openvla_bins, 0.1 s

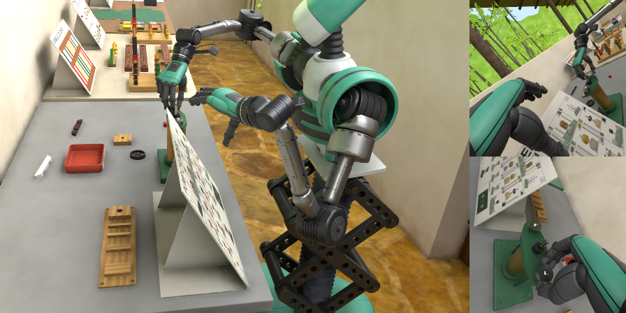R -186 -159 1416, -6 89 45, -41 39 -83, 28, tips 15 25 124, 24 68 125, 7 68 126, -9 40 66, -21 39 59. L -48 -84 1063, -45 48 75, 49 84 -23, 96, tips 15 12 123, 21 -106 124, 4 -106 125, -13 -107 122, -28 -104 102. Base. Camera 1536, 7 -89 -46

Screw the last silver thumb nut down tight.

128 129 128 126 157 142 28 129 137 125 127 125 127 128 122 125 128 128 127 128 128 127 128 128 128 128 128 128 255 128 128 128 128 128 128 128 128 128 128 128 128 128 128 128 128 128 128
